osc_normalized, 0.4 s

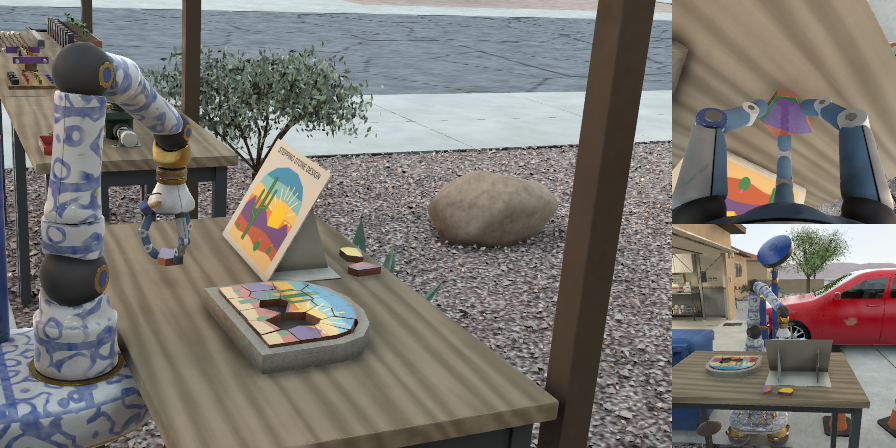R 288 235 64, 0 0 -100, -19 98 1, 43, tips 0 -29 146, 25 15 146, -26 16 146. Base. Camera -183 -1535 709, 41 86 -30, 91 -41 6

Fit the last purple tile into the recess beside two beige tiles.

[0.053, -0.124, 0.102, 0.004, -0.004, -0.384, 0.60, 0.000, 0.000, 0.000, 0.000, 0.000, 0.000, 0.000, 0.000, 0.000, 0.000, 0.000, 0.000]
